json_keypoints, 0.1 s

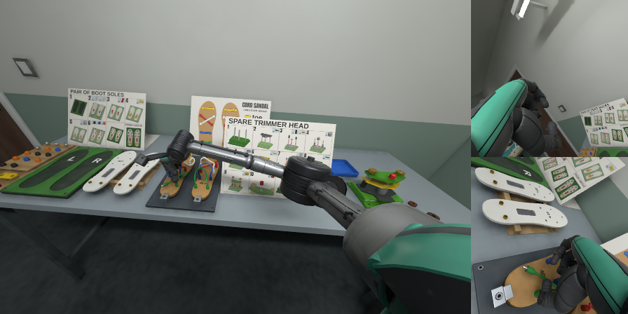R 645 -43 61, 4 2 -100, 97 24 5, 15, tips 17 26 107, 17 68 108, 6 43 74, -10 40 66, -22 39 59. L 479 233 598, 76 0 -65, -65 0 -76, 15, tips 17 -26 106, 17 -68 108, 7 -43 74, -10 -40 66, -21 -39 59. Base. Head -27 28. Camera 135 -41 471, 73 -40 -55, -44 -89 5
{"right": {"points": [640.1, -45.0, 181.3, 628.2, -46.9, 60.6, 662.5, -38.4, 62.3], "thumb": [16.8, 25.5, 106.7], "index": [17.0, 68.3, 107.9], "middle": [6.1, 43.4, 74.3], "ring": [-10.0, 40.0, 65.9], "little": [-21.6, 39.0, 59.3]}, "left": {"points": [388.1, 233.5, 676.6, 467.7, 233.2, 585.1, 490.4, 233.2, 611.4], "thumb": [17.2, -25.8, 106.4], "index": [17.0, -68.2, 108.2], "middle": [6.6, -43.1, 74.1], "ring": [-9.9, -40.2, 66.1], "little": [-21.5, -38.8, 59.5]}, "base": [0.0, 0.0, 0.000], "head": [-0.463, 0.482]}

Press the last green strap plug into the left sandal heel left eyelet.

{"right": {"points": [631.6, -27.7, 182.9, 628.9, -45.6, 63.0, 662.9, -36.5, 66.1], "thumb": [17.4, 26.1, 106.6], "index": [17.7, 68.3, 107.5], "middle": [6.1, 43.5, 74.5], "ring": [-10.0, 39.9, 65.9], "little": [-21.0, 39.2, 59.1]}, "left": {"points": [388.1, 233.4, 676.6, 467.7, 233.1, 585.2, 490.4, 233.1, 611.5], "thumb": [17.4, -25.8, 106.5], "index": [16.7, -68.2, 108.1], "middle": [6.6, -43.4, 73.7], "ring": [-9.9, -40.3, 65.6], "little": [-20.9, -38.6, 59.3]}, "base": [0.0, 0.1, 0.000]}
